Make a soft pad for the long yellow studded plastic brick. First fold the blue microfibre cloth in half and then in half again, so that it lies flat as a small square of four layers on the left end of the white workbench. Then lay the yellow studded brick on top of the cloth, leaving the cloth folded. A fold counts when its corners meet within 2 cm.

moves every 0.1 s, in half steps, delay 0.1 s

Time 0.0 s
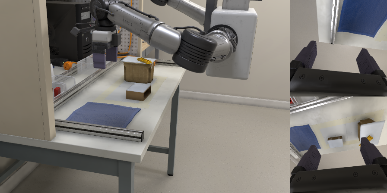C520 R449543641500600500527500596094e520512679 L469564512500600500527500596094e535542470

hold
B502500504
B505500515
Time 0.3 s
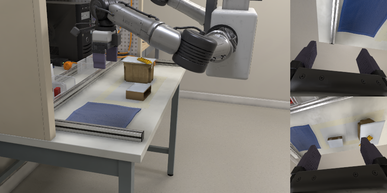C520 R449543641500600500527500596094e520512679 L469564512500600500527500596094e535542470

B511500529
B517500544
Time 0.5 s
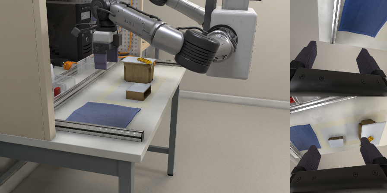C520 R447543637500600500525500597094e518512678 L470564509500600500524500597094e536542469

B522500556
B525499565
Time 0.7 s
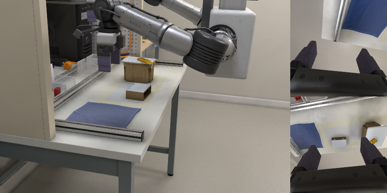C520 R440543624500600500516500599094e506512670 L475564499500600500515500599094e545542465

B528498572
B529496576
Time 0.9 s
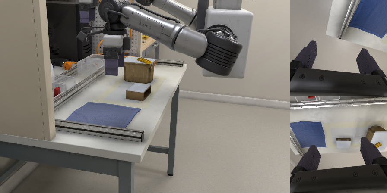C520 R434543610500600500505500600094e495512662 L482564488500600500505500600094e555542462

B529494576
B527493572
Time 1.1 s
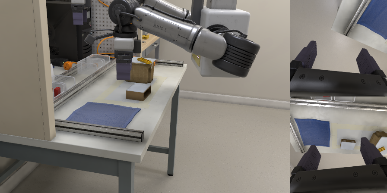C520 R429543594500600500494500600094e483512653 L490564479500600500494500600094e566542462

B524493566
B521493557
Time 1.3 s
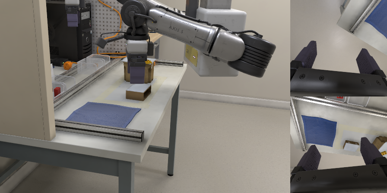C520 R426543581500600500484500599094e474512645 L498564472500600500484500599094e576542462

B516493546
B511494533
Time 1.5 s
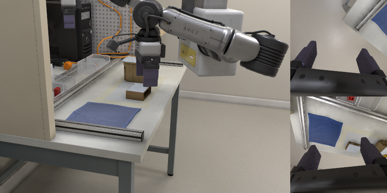C520 R425543571500600500477500597094e469512638 L505564468500600500477500597094e583542464

B506497518
hold
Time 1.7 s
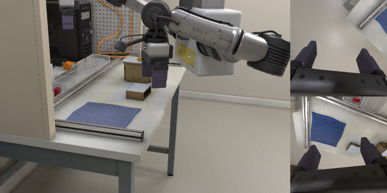C520 R425543567500600500474500597094e466512636 L508564466500600500474500596094e586542465

hold
hold
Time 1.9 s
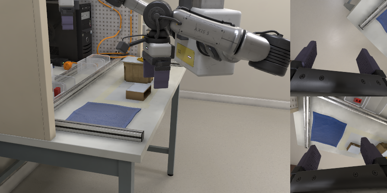C520 R425543567500600500474500596094e466512636 L508564466500600500474500596094e586542465

hold
hold
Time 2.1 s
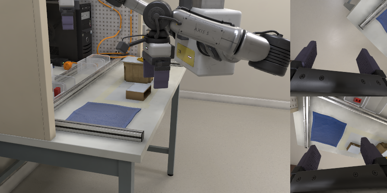C520 R425543567500600500474500597094e466512636 L508564466500600500474500596094e586542465

hold
R505520504500492500460 L476508521500492500460
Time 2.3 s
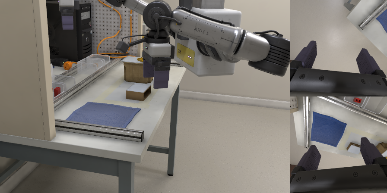C520 R425543567500600500474500597094e466512636 L508564466500600500474500596094e586542465

R511542509500484500460 L450518547500484500460
R515564514500476500460 L424528569500476500460
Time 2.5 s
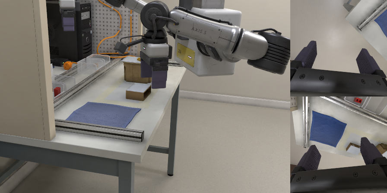C520 R426546567500600500470500595094e466512637 L505565469500600500470500595094e585541465

R519574516500470500500 L409532582500470500500
R521582517500466500460 L402534587500468500460e399456511
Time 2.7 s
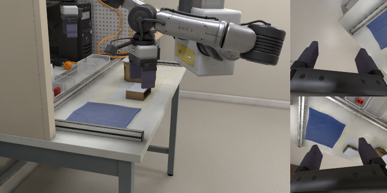C520 R428555569500600500459500591076e462515644 L494569479501600500459501591078e574532465

R521582517500466500460 L400534588501466502460e392470516
R520582515500468500463 L401536590501466502461
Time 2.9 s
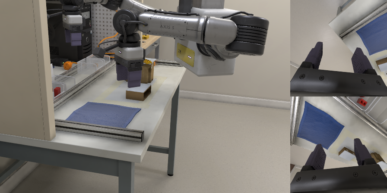C520 R430564571500600500447500585058e459518648 L484573488501600500448501585060e562529467

R520580515499468498500 L401534590501466502500
R520580515499468498500e483532524 L400534588501468502500
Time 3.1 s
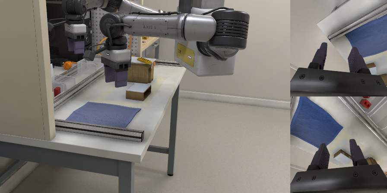C520 R432572572500600500438500578040e457522651 L473577498501600500438501578042e550526470

R521582517500468500500e486528522 L398538585501468502500
R521582517500468500500 L397544580500468500500
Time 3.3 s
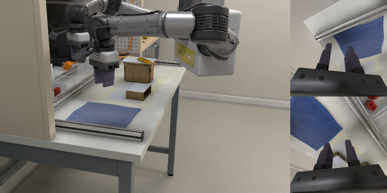C520 R435581574500600500429500570030e455525653 L463581507501600500429500571030e537524476

R519582516500468500500 L396550574498466501500
R516582513500468500500 L394556568499466503500e390514569
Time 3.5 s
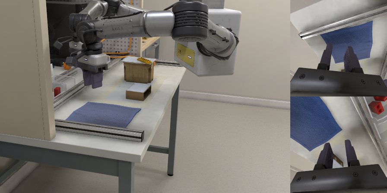C520 R436587576500600500423500564030e455527654 L455585513501600500423501564030e531524479

R515584511500468500500 L397562561501466502500e396522574
R513584508500468500500 L404576554501468502500
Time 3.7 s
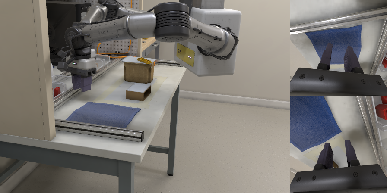C520 R438598577500600500414500552030e453534656 L441592522501600500414501551030e514527490

R510584508500468500500 L415588546499468503500
R506574505500470500500 L439594532498470501500
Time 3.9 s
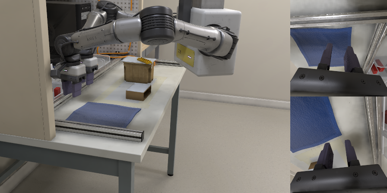C520 R439605578500600500410500544030e452537656 L434599526501600500410500544030e509529494

R504562502500476500500 L462588519498476501500
R502548499500482500500 L482574505499482503500e476536521
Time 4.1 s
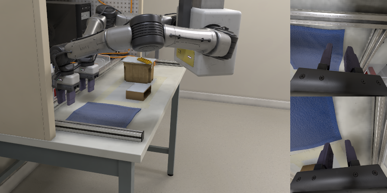C520 R440613578500600500406500534030e451542656 L429609529501600500406501534030e502536500

R502534499500488500500 L492552498501486502500e488524511
R500518500500494500500 L498528497
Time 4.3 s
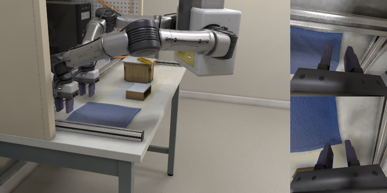C520 R440617578500600500404500529030e451545655 L427616530500600500404500529030e499540503

R500506500500498500500
L500500500498500501500
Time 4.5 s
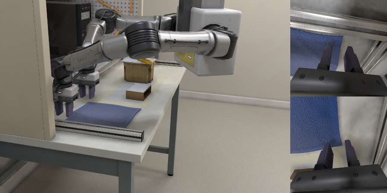C520 R440619578500600500404500527030e451546655 L427619530500600501404500527030e498542503

hold
hold
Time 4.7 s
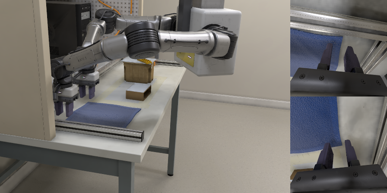C520 R440619578500600500404500527030e451546655 L427619530500600500404500527030e498542503

R501518497 L500518500
R501536494 L501536502
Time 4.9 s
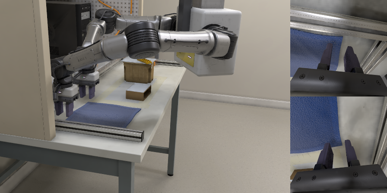C520 R440620578500600500404500527030e451547655 L427620530500600500404500527030e498543503

R501540494 L502542503
R501528497 L502530503
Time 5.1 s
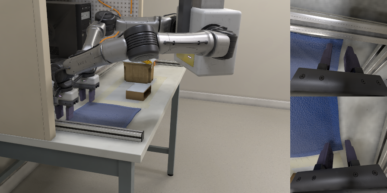C520 R440624577500600500404500527030e451550653 L427624530500600500404500527030e497545504

R500516500 L501518502
hold
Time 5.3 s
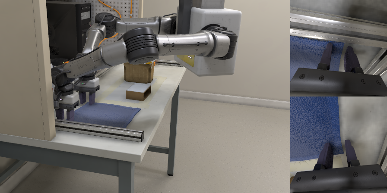C520 R440626577500600500404500527030e451551653 L427626530500600500404500527030e497547504

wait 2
R500502500 L500502500
R500504500 L500504500
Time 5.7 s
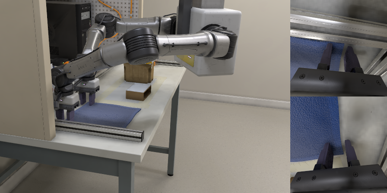C520 R440626577500600500404500527030e451551653 L427626530500600500404500527030e497547504

R500506500 L500506500
L500506500
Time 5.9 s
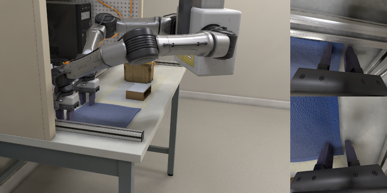C520 R440627577500600500404500527030e451551653 L427627530500600500404500527030e497547504

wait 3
R500506500
R500506500500500500470 L500506500501502502470
hold
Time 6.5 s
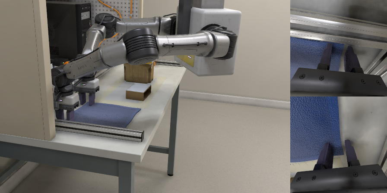C520 R440627577500600500404500527031e451551653 L427627530500600500404500527030e497547504

L500506500500500500500
R501504502
